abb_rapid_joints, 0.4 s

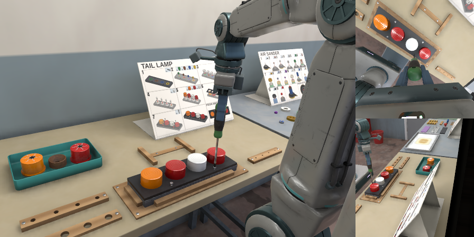R joints 3 -8 -16 114 -3 73 -58, 373 -122 1075, 1 -1 -100, 64 -77 2, 31. Torso joints 430. Base. Camera -117 388 1351, 74 -55 -40, -57 -82 6
MoveAbsJ [2.7,-8.0,-16.3,114.4,-2.8,72.5,-57.8], vmax, fine, tool0;
g_MoveTo 31.1;
Set_torso [430.3];
Set_base [0.0,0.0,0.0];

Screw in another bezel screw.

MoveAbsJ [7.6,-7.3,-12.2,114.6,-2.0,72.2,-3.6], vmax, fine, tool0;
g_MoveTo 21.4;
